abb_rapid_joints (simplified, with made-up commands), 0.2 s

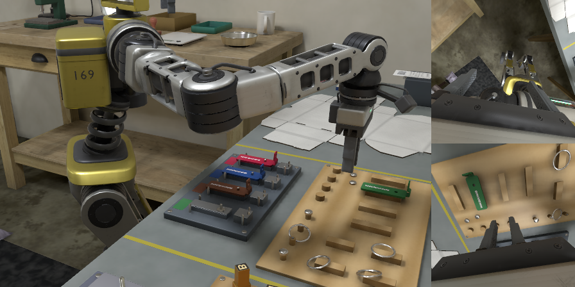R joints 83 80 -74 94 -90 100 -125, 400 -463 85, 0 0 -100, -66 -75 0, 26. L joints 14 130 44 127 -23 100 -124, 180 214 303, 0 0 -100, 0 -100 0, 110. Torso joints 423. Base. Camera -52 -1162 457, 24 89 -39, 96 -26 0
T_ROB_R: MoveAbsJ [83.5,80.1,-73.6,94.1,-90.2,100.1,-125.0], v10, fine, tool0;
T_ROB_R: g_MoveTo 25.5;
T_ROB_L: MoveAbsJ [13.7,129.6,43.7,127.4,-22.6,99.8,-123.9], v10, fine, tool0;
T_ROB_L: g_MoveTo 110.0;
Set_torso [423.1];
Set_base [0.0,0.0,0.0];

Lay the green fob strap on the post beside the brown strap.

T_ROB_R: MoveAbsJ [86.3,70.5,-76.1,78.7,-93.4,99.7,-130.5], v400, fine, tool0;
T_ROB_L: MoveAbsJ [13.6,129.4,43.6,127.8,-22.8,99.5,-123.8], v10, fine, tool0;
Set_torso [425.4];
